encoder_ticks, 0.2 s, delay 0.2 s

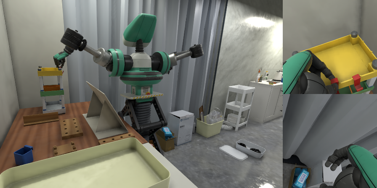R joints 65 137 -61 128 -85 47 -153, 304 -524 296, 1 0 -100, 91 -41 1, 36, tips 15 21 124, 24 73 126, 6 73 126, -10 40 66, -21 39 60. L joints 43 123 -29 123 -101 83 -59, 367 527 359, 36 0 -93, 10 -99 3, 0, tips 17 -34 124, 17 -55 126, 6 -45 63, -10 -43 56, -22 -42 51. Torso joints 273. Base. Camera -1011 601 479, 83 -50 -25, -51 -86 4
2787,3603,1354,3504,1083,2586,305,36,15,21,124,24,73,126,6,73,126,-10,40,66,-21,39,60,2536,3447,1720,3450,893,2994,1375,0,17,-34,124,17,-55,126,6,-45,63,-10,-43,56,-22,-42,51,273,0,0,2048

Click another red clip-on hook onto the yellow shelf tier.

2787,3603,1355,3504,1083,2587,306,36,15,22,124,24,73,126,6,73,126,-10,40,65,-21,39,60,2524,3444,1703,3467,862,2983,1402,0,18,-45,121,17,-45,121,6,-44,63,-10,-42,56,-21,-42,51,273,0,0,2048
